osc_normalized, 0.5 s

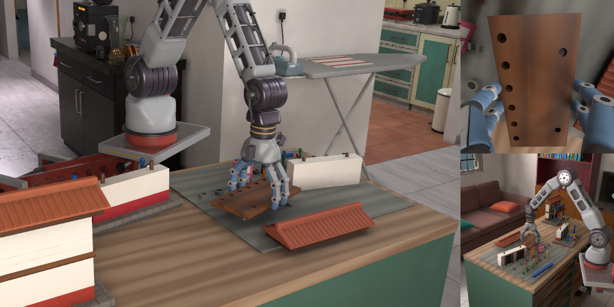R 755 -247 49, -1 0 -100, 97 -23 0, 105, tips 18 -61 147, 18 60 147, -18 60 147, -18 -61 147. Base. Camera 1217 -1428 603, -39 86 -34, 90 43 5

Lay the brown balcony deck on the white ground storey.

[-0.392, -0.219, 0.472, 0.011, -0.002, -0.048, -0.43, 0.000, 0.000, 0.000, 0.000, 0.000, 0.000, 0.000, 0.000, 0.000, 0.000, 0.000, 0.000, 0.000, 0.000, 0.000]
